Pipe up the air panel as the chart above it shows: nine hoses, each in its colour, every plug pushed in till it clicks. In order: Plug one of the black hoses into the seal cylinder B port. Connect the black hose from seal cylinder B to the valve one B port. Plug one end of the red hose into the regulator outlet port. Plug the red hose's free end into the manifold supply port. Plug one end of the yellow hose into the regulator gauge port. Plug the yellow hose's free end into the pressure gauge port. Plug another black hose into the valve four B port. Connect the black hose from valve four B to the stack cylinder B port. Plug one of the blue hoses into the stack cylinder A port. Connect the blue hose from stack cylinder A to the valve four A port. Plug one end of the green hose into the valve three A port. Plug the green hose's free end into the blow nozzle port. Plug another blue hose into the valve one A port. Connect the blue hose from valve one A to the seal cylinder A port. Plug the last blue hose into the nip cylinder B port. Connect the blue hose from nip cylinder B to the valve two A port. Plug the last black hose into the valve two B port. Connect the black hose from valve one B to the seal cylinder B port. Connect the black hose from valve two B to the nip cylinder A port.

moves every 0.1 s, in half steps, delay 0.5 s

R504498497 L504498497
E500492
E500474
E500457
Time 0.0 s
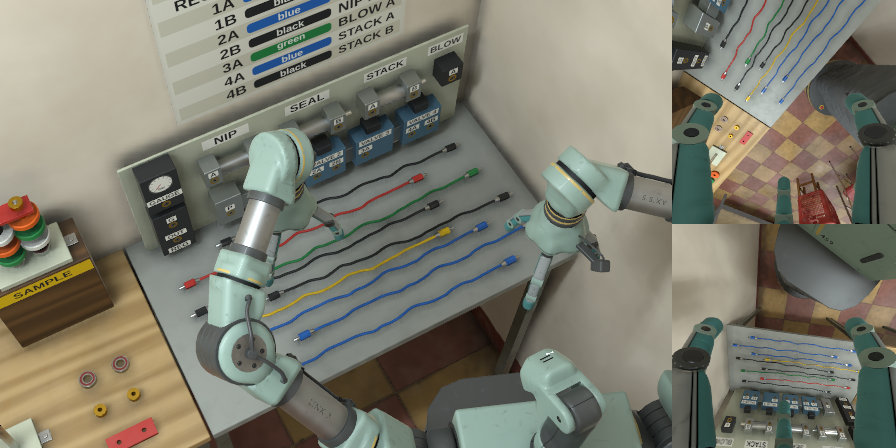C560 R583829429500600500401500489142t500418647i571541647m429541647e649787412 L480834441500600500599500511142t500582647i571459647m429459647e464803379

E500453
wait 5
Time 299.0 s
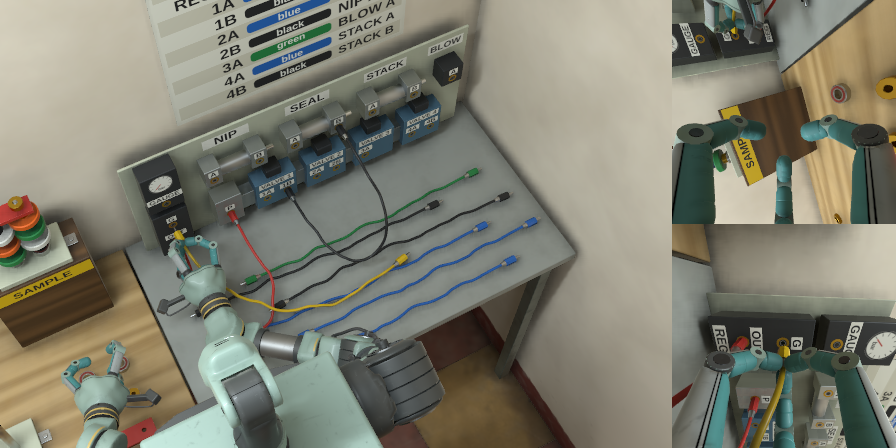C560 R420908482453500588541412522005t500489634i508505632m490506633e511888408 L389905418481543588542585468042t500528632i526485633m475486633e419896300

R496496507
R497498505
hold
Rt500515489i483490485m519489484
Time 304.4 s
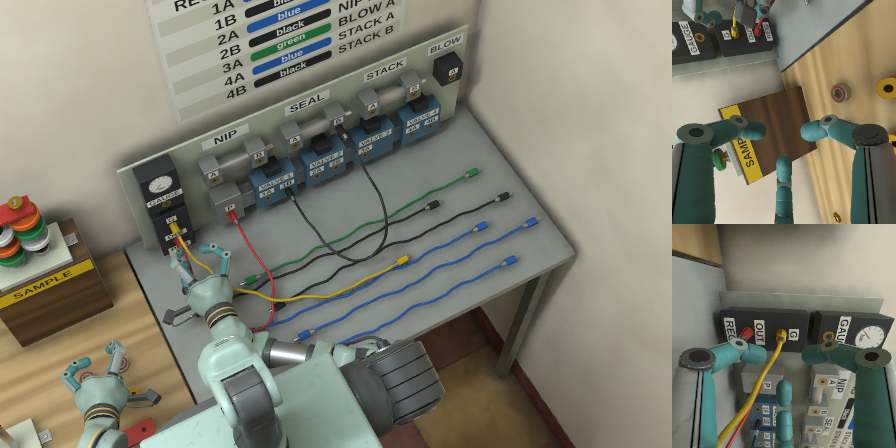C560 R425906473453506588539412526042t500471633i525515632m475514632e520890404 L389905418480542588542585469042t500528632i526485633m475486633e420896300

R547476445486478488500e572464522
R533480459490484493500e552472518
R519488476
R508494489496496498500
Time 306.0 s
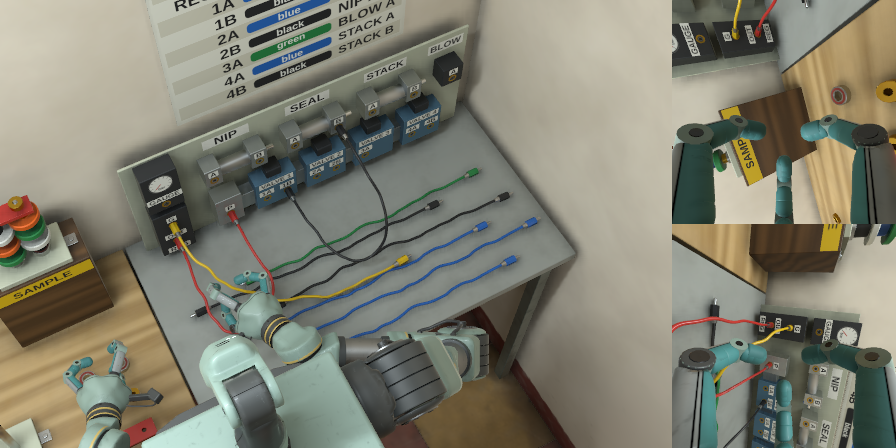C560 R445898450433530568514415551042t500471633i525515632m475514632e555881410 L390905418480542588543585469042t500528632i526485633m475486633e421896300

B489439501
B490445502
B492454501
B494465501
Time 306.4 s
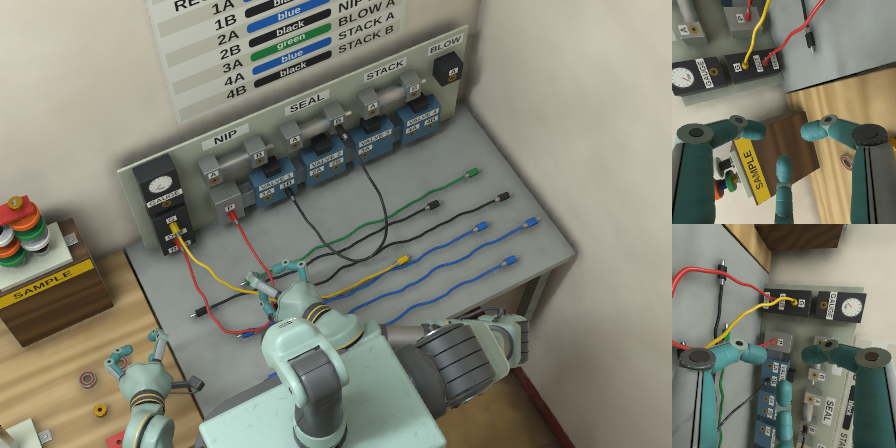C560 R466898457433530568514415551042t500471633i525515632m475514632e573881416 L411904425480542588542585469042t500528632i526485633m475486633e439896306

B496478500
hold
hold
hold
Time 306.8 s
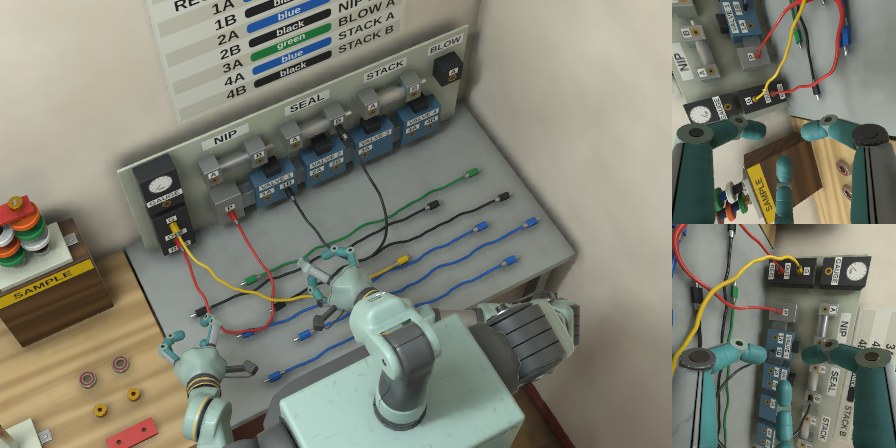C560 R489898464433530567514416552042t500471633i525515632m475514632e595881423 L434904432479543588542585469042t500528632i526485633m475486633e462896313

hold
hold
hold
hold
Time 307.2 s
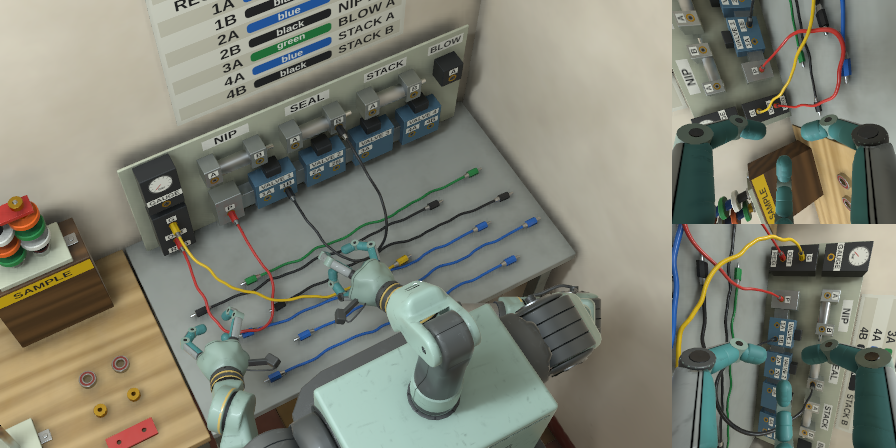C560 R497898467432530567514416552042t500471633i525515632m475514632e605882427 L442904434479543588542585469042t500528632i526485633m475486633e472896316

hold
hold
hold
hold
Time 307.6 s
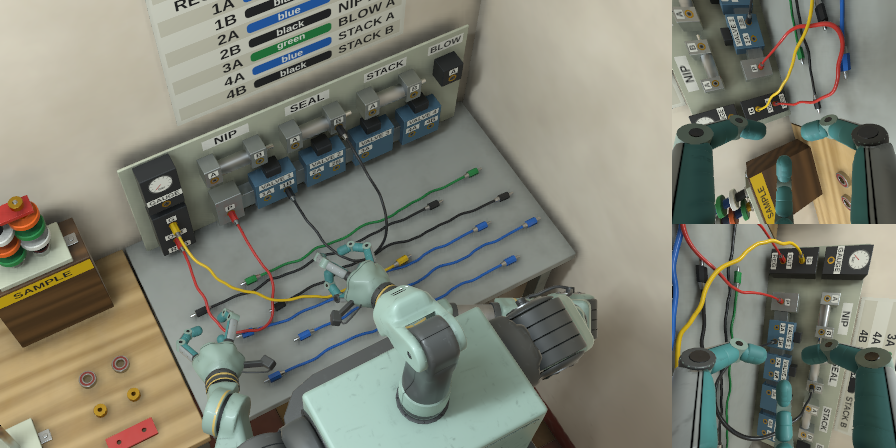C560 R495898466433530568514415552042t500471633i525515632m475514632e605881427 L440905434479542588542585469042t500528632i526485633m475486633e472896316

hold
hold
R504498497497502496500
R506500497495504493500
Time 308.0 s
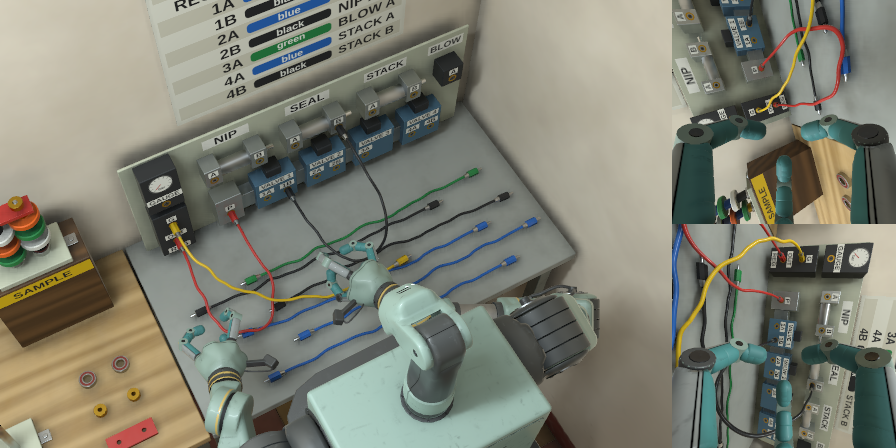C560 R496898467433530568514416552042t500471633i525515632m475514632e605881427 L441905434479542588542585469042t500528632i526485633m475486633e472896316

R510500494488508484500
R514502494483510477500
R520504492477514470500
R523506492474516464500
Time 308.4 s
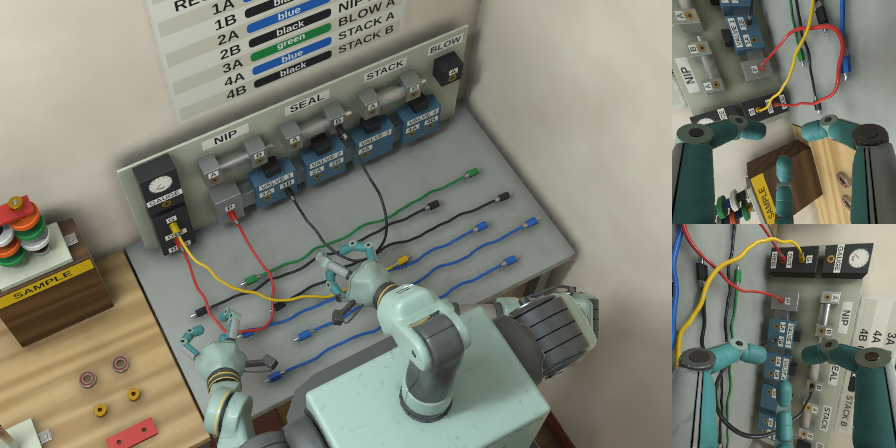C560 R495898467433530568514415552042t500471633i525515632m475514632e605881427 L441905434479542588542585469042t500528632i526485633m475486633e472896316

R524508488473516461500e444518499
R526508489471516460500
R533510488471514460500
R541516490469512461500
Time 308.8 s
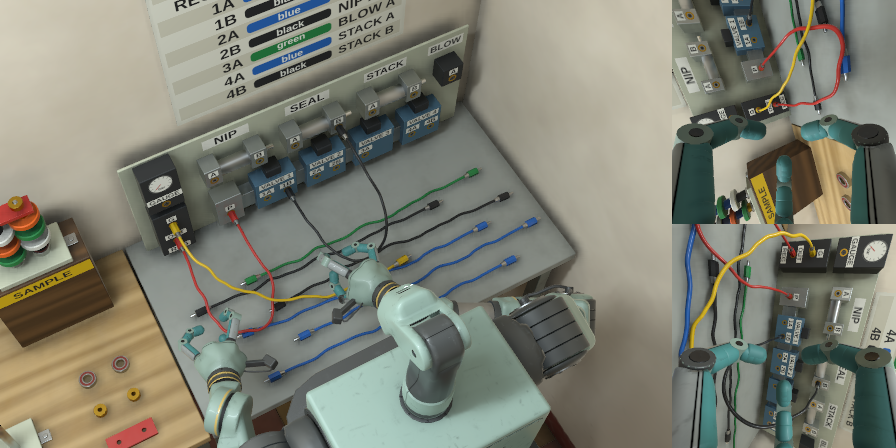C560 R497899466438540568509418557042t500471633i525515632m475514632e604882427 L441905434479542588542585469042t500528632i526485633m475486633e472896316

R557524492465508463500
R572534493461504466500e497504494
R588544492460500469500e528492503
R598550495457496470500e551480516
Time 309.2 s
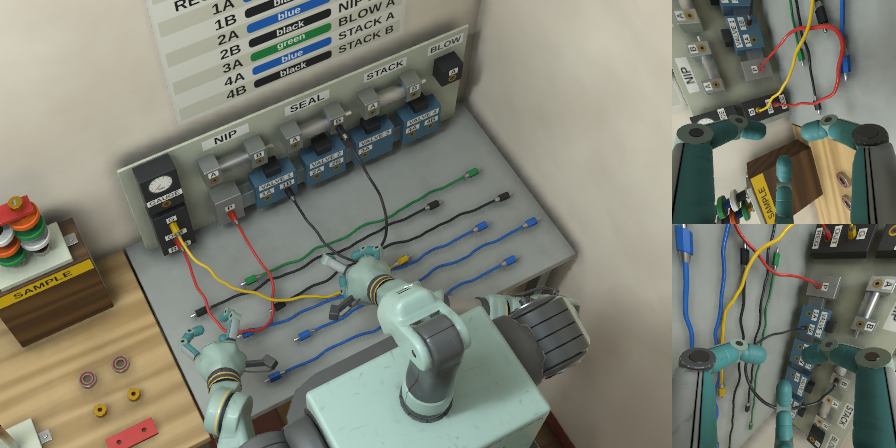C560 R502901465455561565498427568042t500471633i525515632m475514632e596884427 L441905434479542588542585469042t500528632i526485633m475486633e472896316

R601554502456492472500
R594554514457488475500
R581552534459482478500
R564548559462478482500
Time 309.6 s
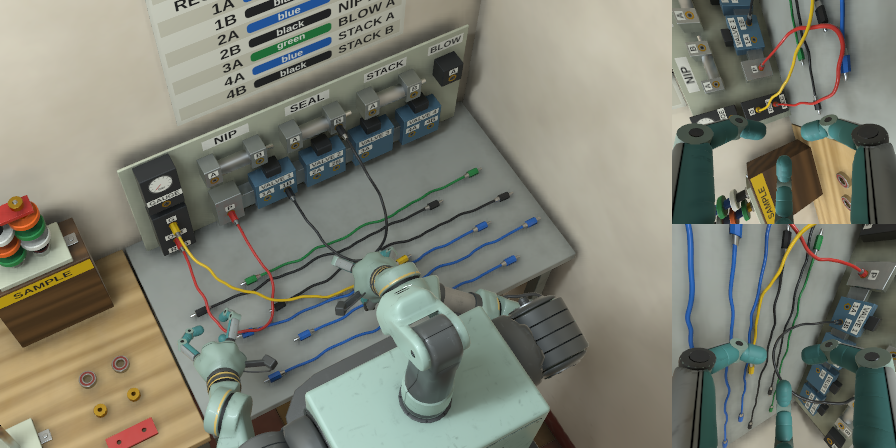C560 R511906463472580553488442581042t500471633i525515632m475514632e591887424 L440905434479542588542585469042t500528632i526485633m475486633e472896316

R547546586463470485500
R532542605465466488500
R523538610470466493500
R517534600473468495500e447476553
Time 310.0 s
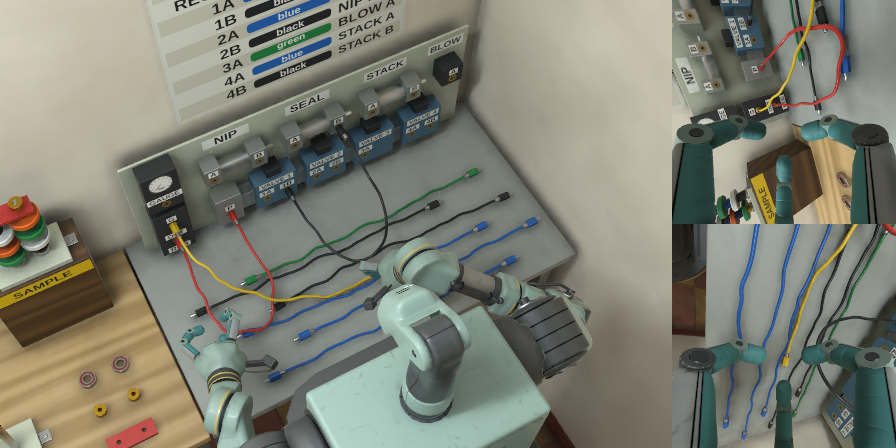C560 R527915464483593531477465591042t500471633i525515632m475514632e600883427 L441904434479542588542585469042t500528632i526485633m475486633e472896316

R511526576480474496500
R508518554486480497500
R505508530
hold
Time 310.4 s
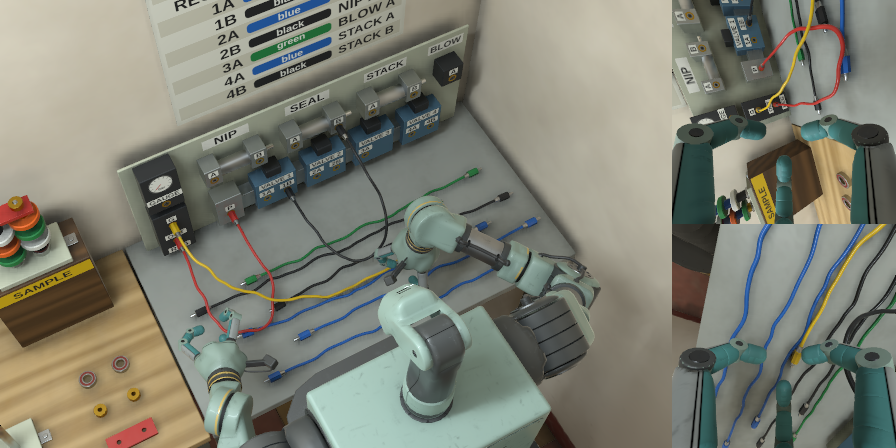C560 R535923477488599509460487591042t500471633i525515632m475514632e603876437 L441905434479543588542585469042t500528632i526485633m475486633e472896316

hold
hold
hold
R497502496t500510500i493496500m507496500 Lt500495501i495503500m505502500
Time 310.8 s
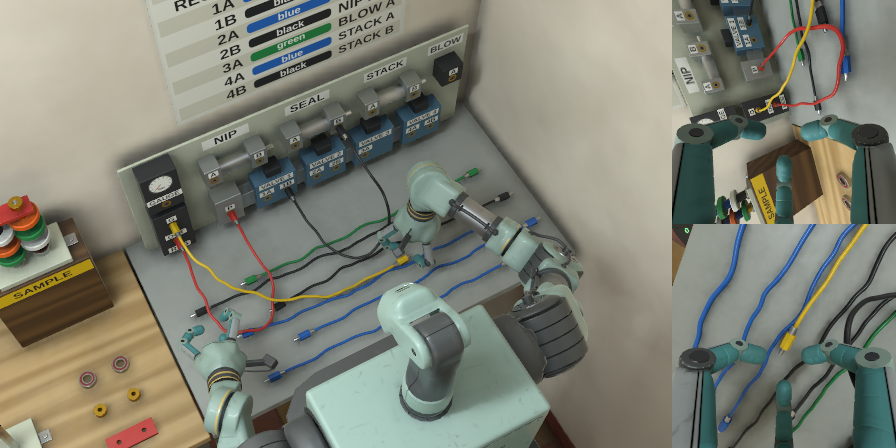C560 R537928489490599495447499585042t500471633i525515632m475514632e596872444 L441905434479543588542585469042t500528632i526485633m475486633e472896316

R494506494501498498500t500513500i490494500m510494500
R489512492t500512500i490494500m510494500 Li495503499
R485518490i493496500m507496500 Lt500500499m502501498
R482520488500498500500t500499498i497498498m503498498 Lt500497497i494503496m506504496
R482522488500498500500t500499500i497499500m503499500 Lt500500499i498501499m502502499
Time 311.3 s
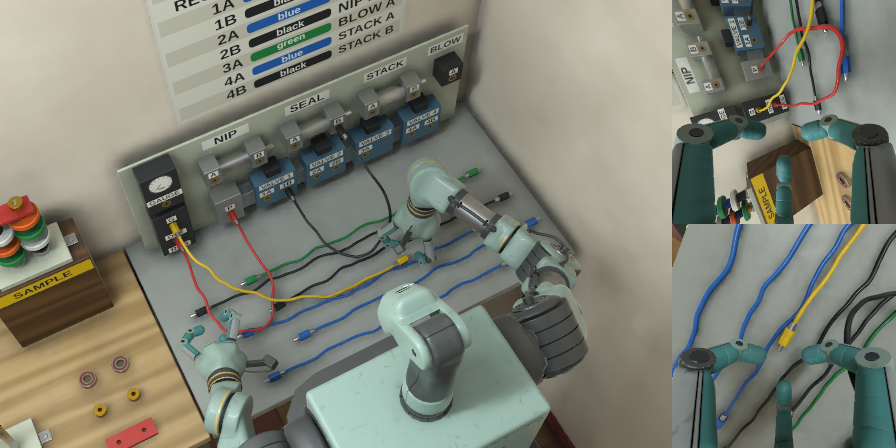C560 R537928490490599495446499584042t500471633i525514632m475514632e595872445 L441904434479542588542585469042t500528632i526485633m475486633e472896316

R485520490t500502500i497498500m503498500 Lt500497499i494503497m506504498
R490518493501498498500 Lt500500502i502499502m498499502
R496516495t500501500i499499500m501499500
R497512496t500504497i494497496m506497496 Lt500501501
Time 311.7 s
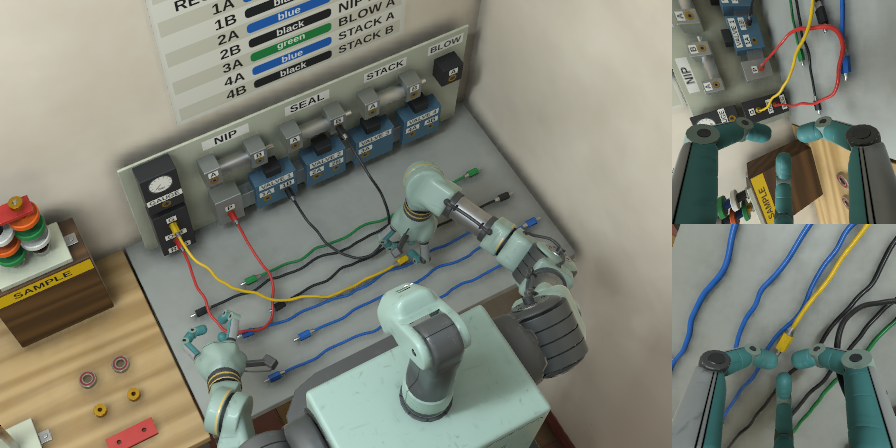C560 R535931489491599495446499584018t500484633i515508633m485508633e593872445 L441905434479542588542585469031t500524632i520488632m480488632e472896316

R499510497t500502500i499500500m501500500
R501506498t500501499i499499499m501499499
R501506498t500498501i502501501m498501501
R500504500t500496501i504502501m496502501
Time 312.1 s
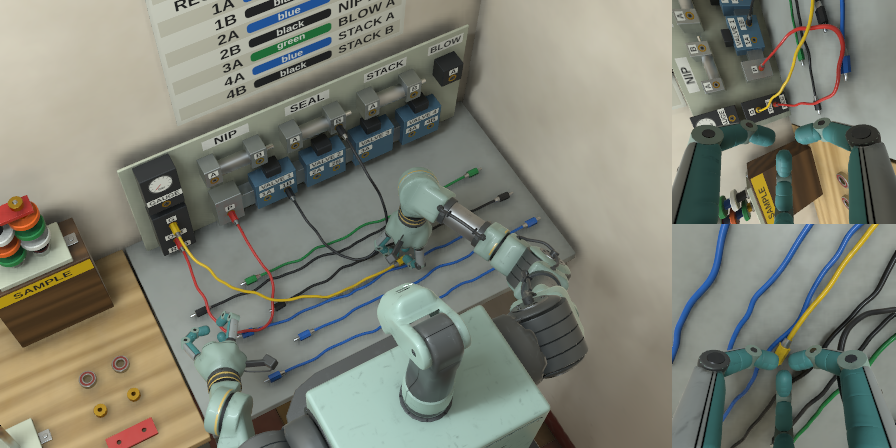C560 R533934488491600495445499583012t500485633i512507632m488507632e591874444 L441905434479542588542585469025t500522632i517490631m483490631e472896316

R498506499t500495501i505503501m495503501
R497506501t500495502
R495506504i503502501m497502501
R494504508t500496504
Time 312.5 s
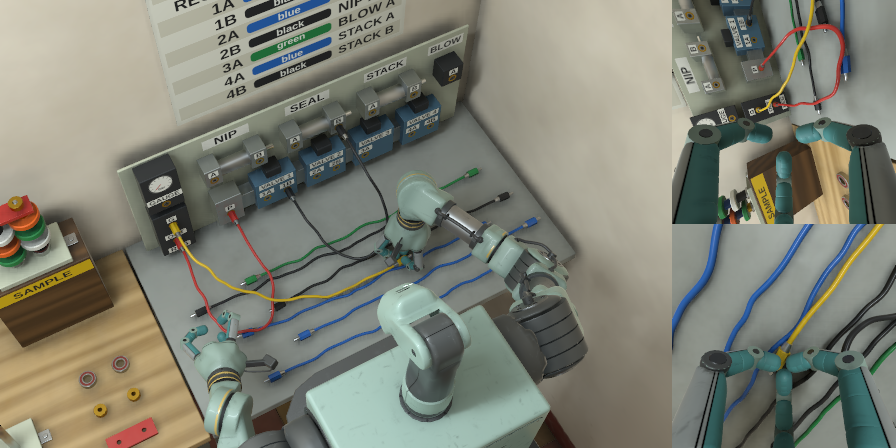C560 R533936488492600495445499583008t500487631i510506631m490506631e590875443 L441905434479542588542585469029t500523632i519489632m481489632e472896316

R492504511t500496504
R491506513t500494505i502501500m498501500
R494508511t500493505
R502512505t500492506
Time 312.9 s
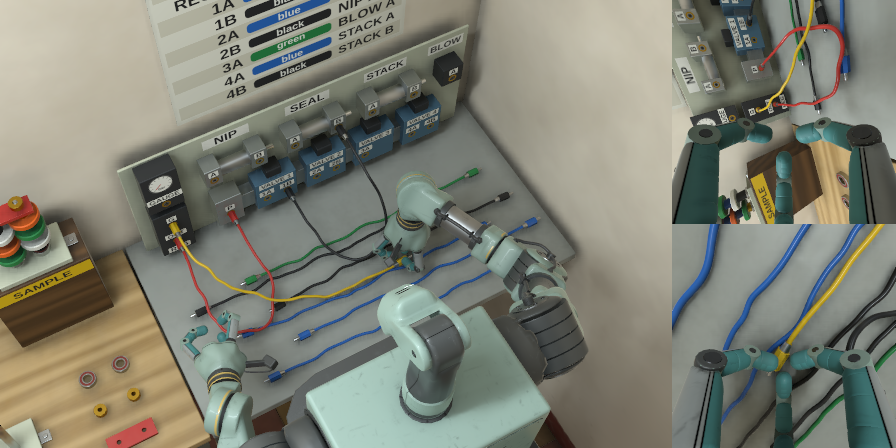C560 R533937488492600496445499583017t500484630i515508632m485508632e589875443 L441904434479542588542585469029t500523632i519489632m481489632e472896316

R508516502t500492507i501501500
R511518501
R511520501t500492508
R511522501
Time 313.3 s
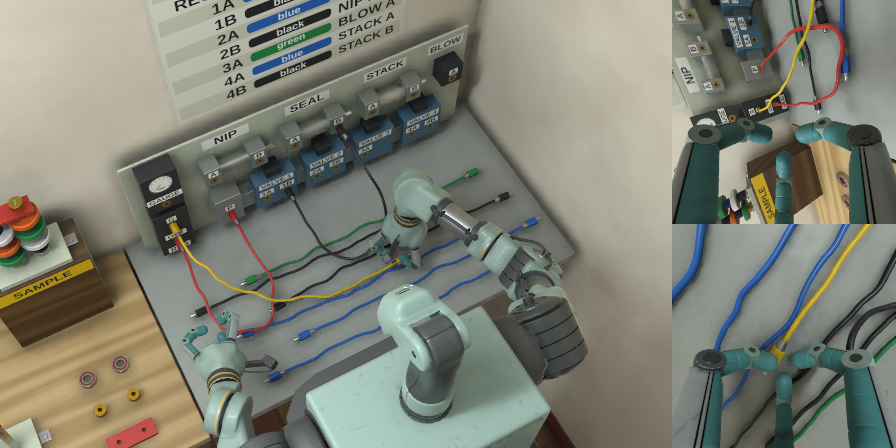C560 R531937490492600495445499583019t500484630i516509633m484509633e587874444 L441904434479542588542585469029t500523632i519489632m481489632e472896316

R512524499t500491509
Rt500496507i497498500m504498500
R514524496t500499505i496498500
Rt500499505i496498500m504498500
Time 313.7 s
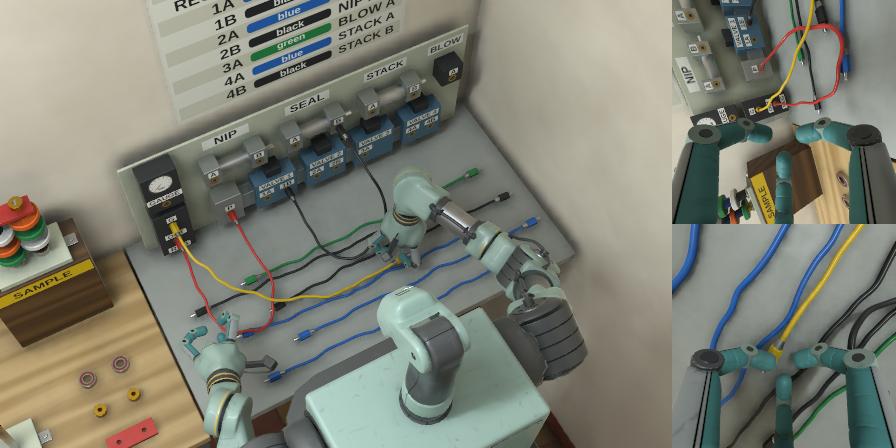C560 R531937491491600495445499583022t500482629i517510632m483510632e586874445 L440904433479542588542585469029t500523632i519489632m481489632e472896316

R514522496t500498505i496498500m504498500
R514520496t500497507i496498500m504498500
R508518493i496498500m504498500
Rt500496508i496498500m504497500
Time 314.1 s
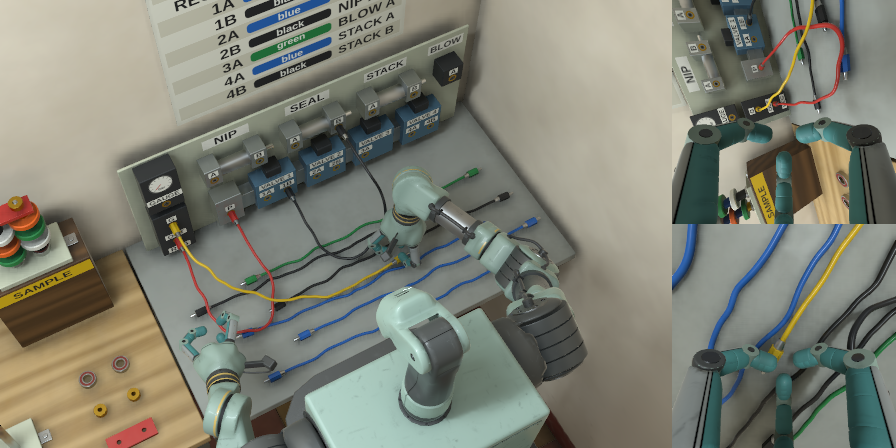C560 R531937491491600495445499583019t500484628i516509633m484509633e586874445 L440904433479542588542585469029t500523632i519489632m481489632e472896316

Ri501500500m504497500
R505514496t500496509i501500500m504497500
R504506493t500496508m500500499
R506494489t500496508
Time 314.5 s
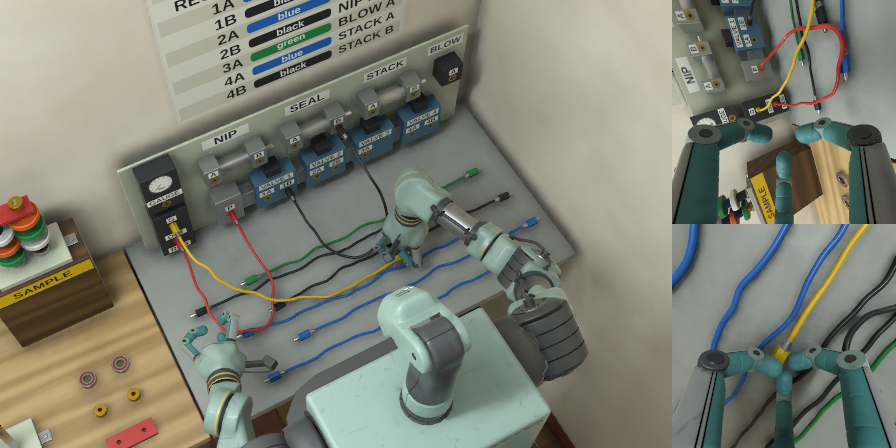C560 R532938491492600496445499583009t500489624i511506633m489507633e586874444 L441904434479542588542585469029t500523632i519489632m481489632e472896316

R508474486t500497508
R508450481501498503500
R506426472508496506500t500501504
R503408461515492510500t500504500
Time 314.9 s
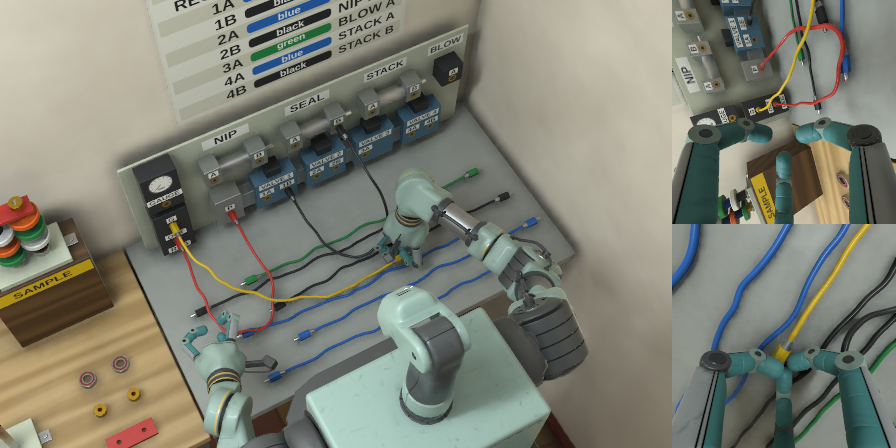C560 R532938491492600496445499583006t500491625i511507633m491505634e587874444 L441904434479542588542585469029t500523632i519489632m481489632e472896316

R499402447524486515500t500505500e570496479
R494400438530480520500t500505500
R486404436532478524500t500505500
R476408439533476527500t500505500
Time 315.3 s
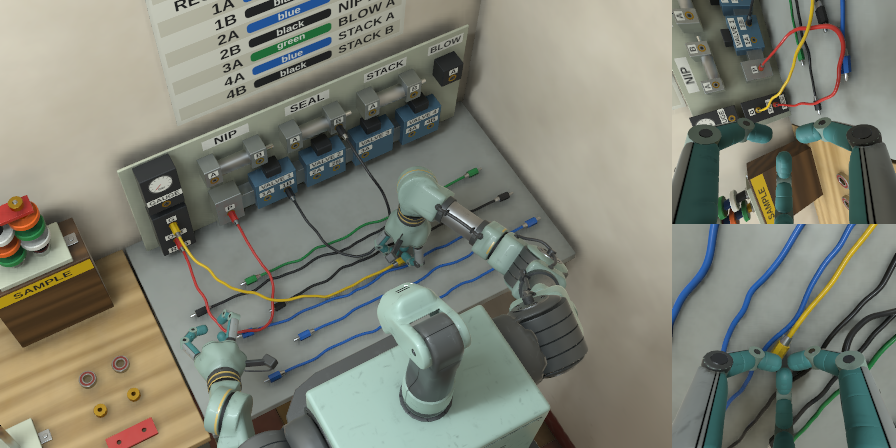C560 R533935490492600495444499583008t500488632i511507633m491506632e589874444 L441905434479543588542585469029t500523632i519489632m481489632e472896316

R450420449526474528500t500505500
R423432461522470527500t500502498i496498497m503498498e483516489
R396444479514468528500t500505495i491495494m508494494e446522503
R374452490510466528500t500501498i496497498m504497498e420524510
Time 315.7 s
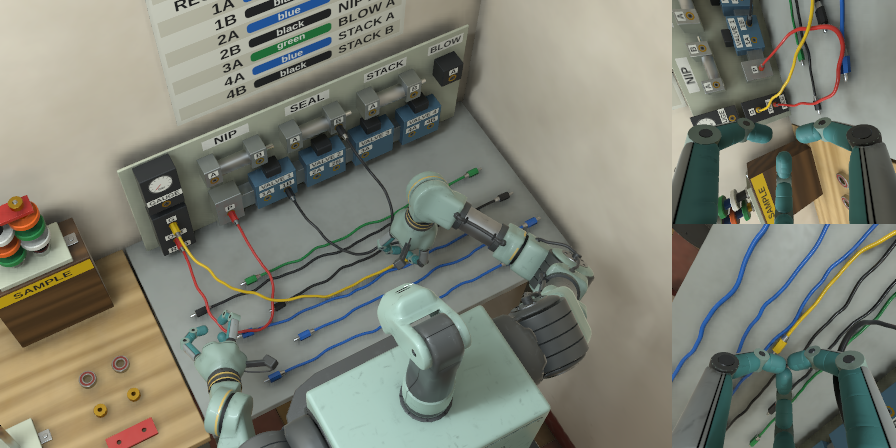C560 R533921483485599506440486579005t500493633i511507633m491506632e600873442 L441904434479542588542585469029t500523632i519489632m481489632e472896316

R361458496506466528500e407520516
R359460497503464529500e400516517
R359460497505464530500e398510516
R359460497505464530500e396508513
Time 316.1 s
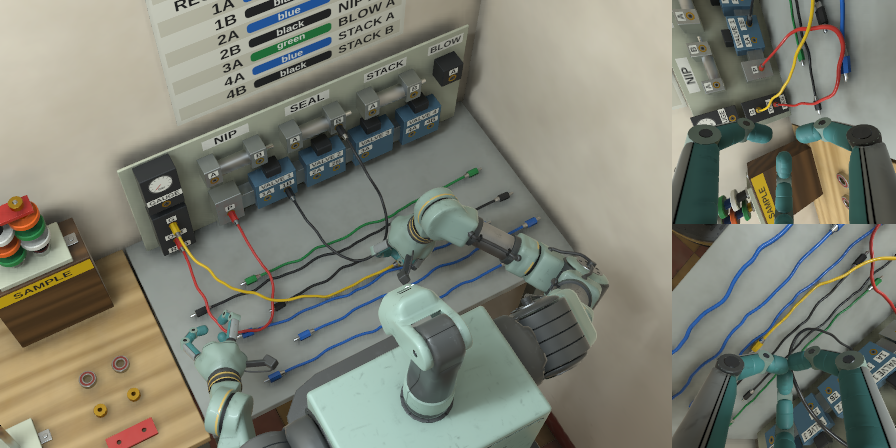C560 R524906475466592518433463564001t500497633i510506632m491506632e606873438 L441904434479542588542585469029t500523632i519489632m481489632e472896316

R359460497506464528500e394502512
R359460497506464528500t500501498e391498510
R359460497506466528500
R360460498505466530500
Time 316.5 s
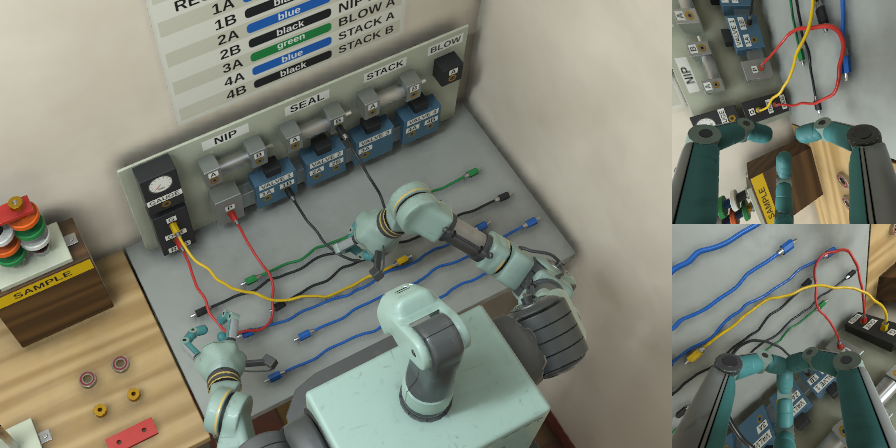C560 R502900474449585513428450549000t500496633i509505632m492506632e593877440 L441905434479543588542585469029t500523632i519489632m481489632e472896316

R365462498506466528500t500502499
R376464500504468527500m502499499
R399470498505474521500
R426478499503482515500
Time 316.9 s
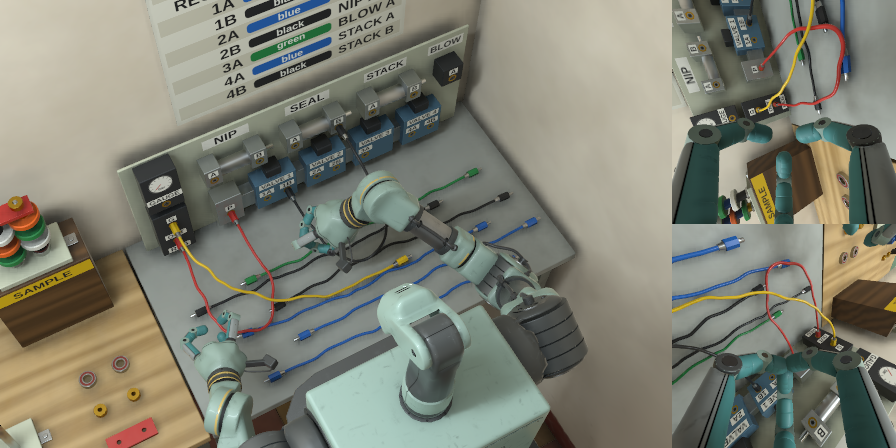C560 R479894474435576503429438533000t500496633i509505632m492505632e576877442 L441904434479542588542585469029t500523632i519489632m481489632e472896316

R458486498
Re475496496
hold
R503496499499500502500
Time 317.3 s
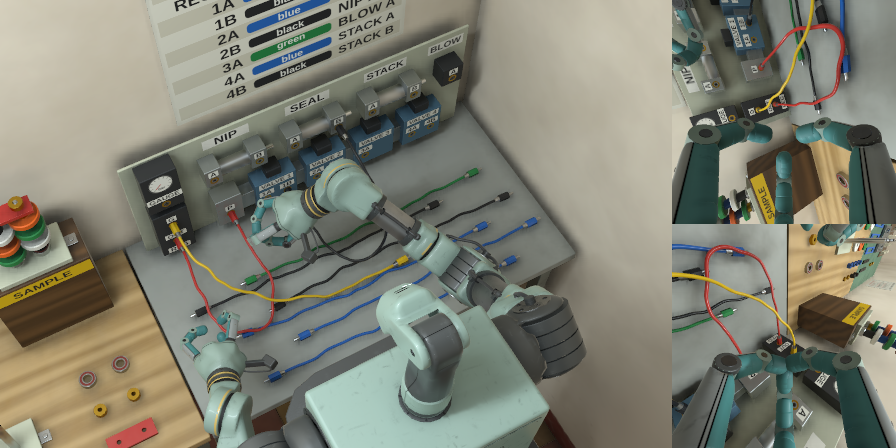C560 R457888473425566492434427519000t500495633i509505632m492505632e559874444 L440905434479543588542585469029t500523632i519489632m481489632e472896316

hold
hold
hold
L502496501
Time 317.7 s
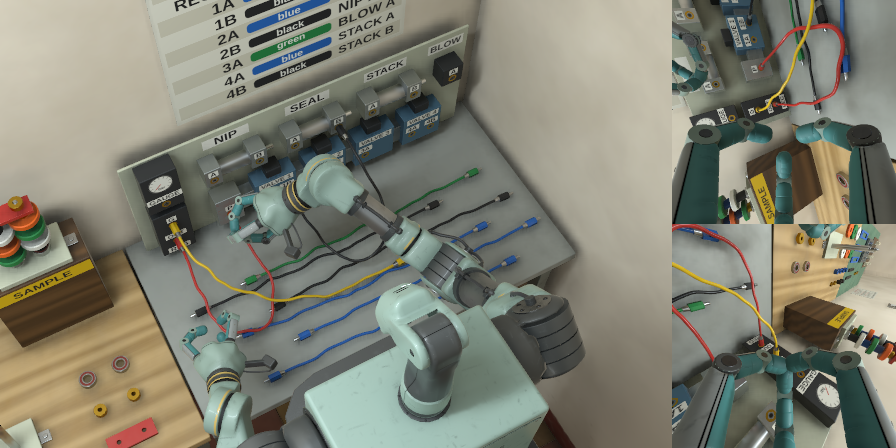C560 R449886473422562488437424514000t500495633i509505632m492505632e551872444 L440905434479542588542585469029t500523632i519489632m481489632e472896316

R502498496t500501499 L503490504502500501500e490500506
L504476514507500504500e475500509
L508460523512500507500e456498511
L514440533518500509500e436496514
L523426537523500512500e421490517
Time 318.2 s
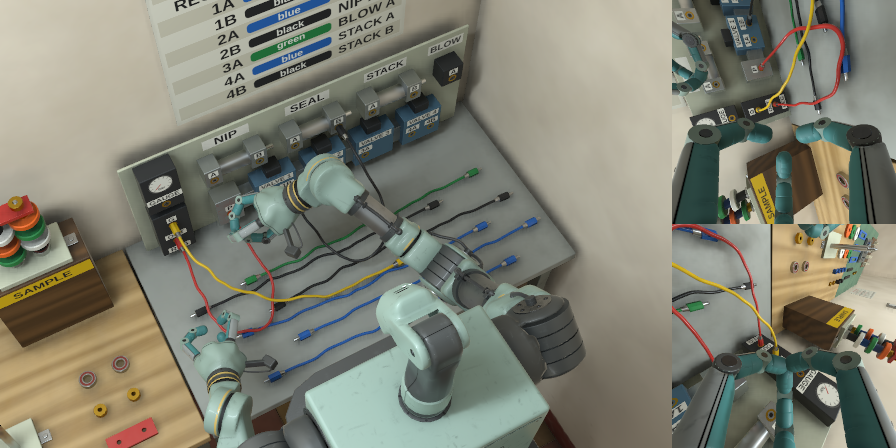C560 R449886474422561488437423514000t500495633i509505632m492505632e551872444 L440905434479542588542585469029t500523632i519489632m481489632e472896316

L533412540529504513500e408484519
L545408535535508512500e401480520
L554408526536514510500e399474519
L560414514535518507500e401472515
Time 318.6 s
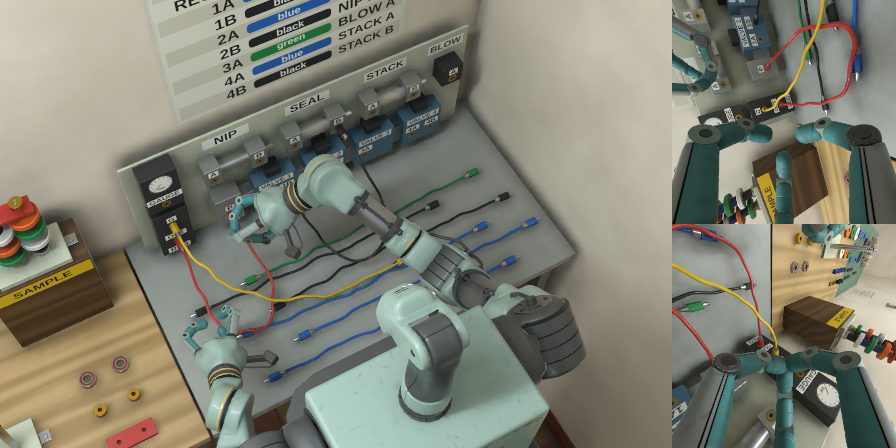C560 R449886473422561488438423514000t500495633i509505632m492505632e551872444 L441901436478539590541587472029t500523632i519489632m481489632e470896317

L562424506533520506500e408468515
L558438497528522503500e421470512
L551454493522520501500e436474509
L538470493515516501500e456480506
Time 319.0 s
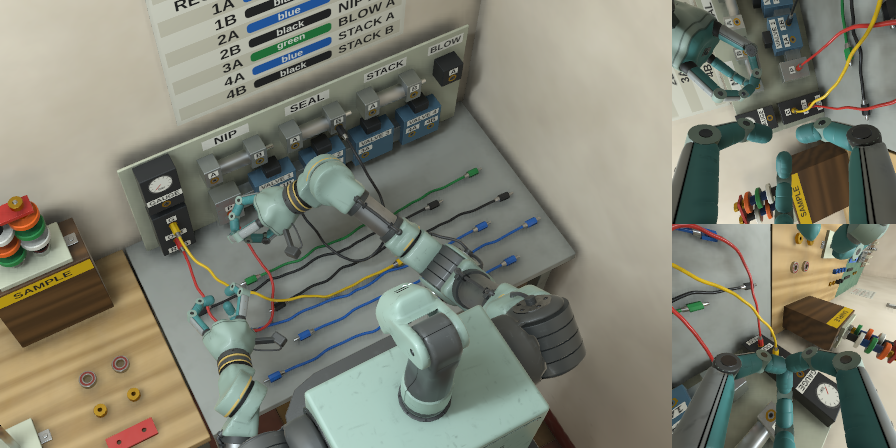C560 R449886473422561488437423514000t500495633i509505632m492505632e551872444 L446887443478523595534593486029t500523632i519489632m481489632e457894319

L523482494e472488506
L511490497504504500500e486492504
hold
hold
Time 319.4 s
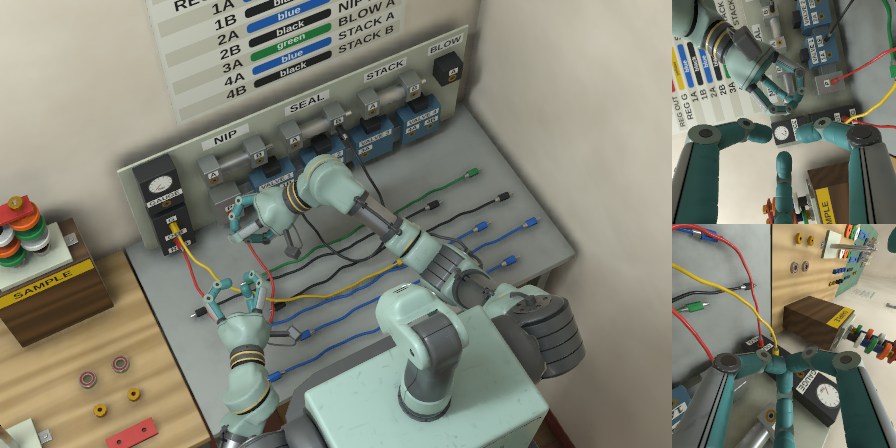C560 R449886473422561488437423514000t500495633i509505632m492505632e551872444 L456875444488505599530595499029t500523632i519489632m481489632e442890321

hold
hold
hold
R513500498499502497500t500501499m501500499
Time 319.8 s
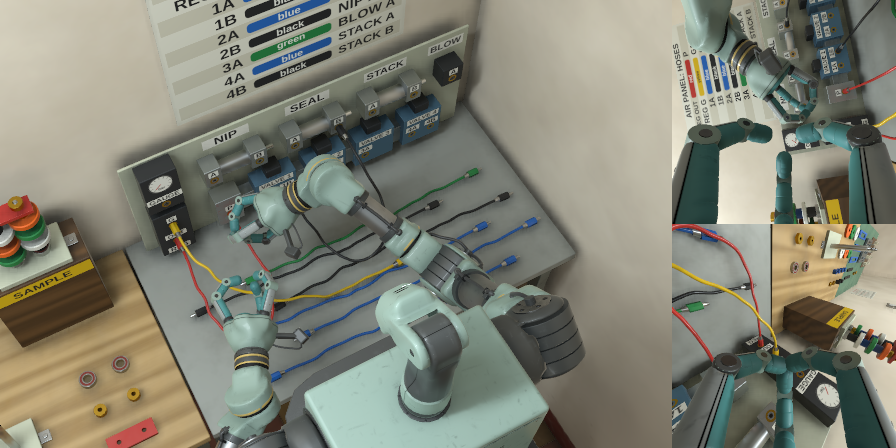C560 R449886473422561488437423514000t500495633i509505632m492505632e551872444 L460872443493500600530595502029t500523632i519489632m481489632e437887322

R526504498499506493500t500494500i503502500m496503500
R546510499496512486500t500482501i511506501m488507501
R564516498494518481500t500476500i515509500m483510500
R587522499491524475500t500481500
R604528496489530469500i508505500m491504500
R616532496487532466500t500497500e574506510
